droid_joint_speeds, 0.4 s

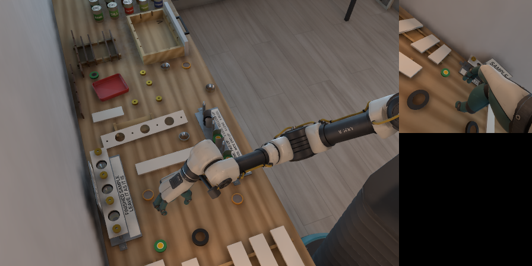R joints 22 33 87 26 -71 11, 541 -461 116, 2 0 -100, 98 -21 2, 58, tips 15 10 124, 24 83 126, 6 83 125, -10 41 66, -21 39 59. Torso joints 407. Base. Camera 768 -8 1158, -34 -49 -80, -82 57 0

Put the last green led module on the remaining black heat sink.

[0.57, -0.55, -0.90, -0.79, 0.29, 0.26, 0.39, 0.000, 0.000, 0.000, 0.000, 0.000, 0.000, 0.000, 0.000, 0.000, 0.000, 0.000, 0.000, 0.000, 0.000, 0.000, 0.000, 0.000, 0.000, 0.000]
